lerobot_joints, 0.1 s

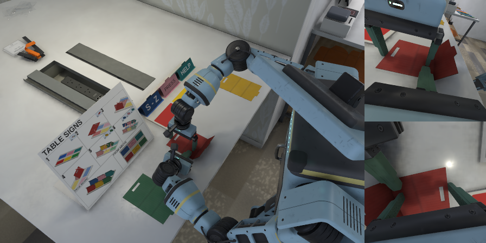R joints 97 24 -116 86 93 -65 -14, 477 -135 13, 0 0 -100, 96 -27 0, 110. L joints 41 3 -35 69 81 -78 104, 433 -81 15, -22 -86 -46, -97 25 -1, 0. Torso joints 520. Base. Camera 236 655 1141, 19 -61 -77, -95 -30 0
{"right_j1.pos": 97.5, "right_j2.pos": 24.0, "right_j3.pos": -115.9, "right_j4.pos": 85.6, "right_j5.pos": 93.1, "right_j6.pos": -64.7, "right_j7.pos": -13.8, "right_grip.pos": 100, "left_j1.pos": 41.3, "left_j2.pos": 2.5, "left_j3.pos": -34.9, "left_j4.pos": 69.1, "left_j5.pos": 81.1, "left_j6.pos": -78.2, "left_j7.pos": 103.8, "left_grip.pos": 0, "t1.pos": 519.6, "forward.pos": 0.0, "left.pos": 0.0, "turn_left.pos": 0.0}

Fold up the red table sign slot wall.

{"right_j1.pos": 98.0, "right_j2.pos": 24.4, "right_j3.pos": -115.7, "right_j4.pos": 87.7, "right_j5.pos": 93.4, "right_j6.pos": -65.1, "right_j7.pos": -12.7, "right_grip.pos": 100, "left_j1.pos": 41.2, "left_j2.pos": 2.8, "left_j3.pos": -36.0, "left_j4.pos": 68.9, "left_j5.pos": 79.1, "left_j6.pos": -78.1, "left_j7.pos": 104.5, "left_grip.pos": 0, "t1.pos": 517.8, "forward.pos": 0.0, "left.pos": 0.0, "turn_left.pos": 0.0}
